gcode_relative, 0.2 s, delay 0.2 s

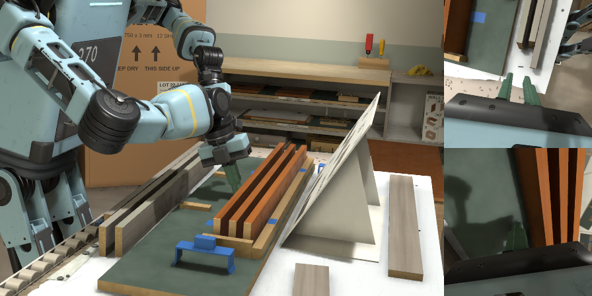R 469 -34 41, 34 7 -94, 94 0 34, 0. L 299 332 99, 22 -34 -92, -97 -2 -22, 23. Base. Camera 799 -1407 494, -25 94 -25, 96 27 5

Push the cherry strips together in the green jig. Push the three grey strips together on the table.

T1 G91 G1 X11.0 Y-0.6 Z-1.6 A0.0 B0.0 C0.0 S0.3
T2 G91 G1 X0.2 Y-1.7 Z-13.9 A4.0 B0.0 C1.0 S22.5
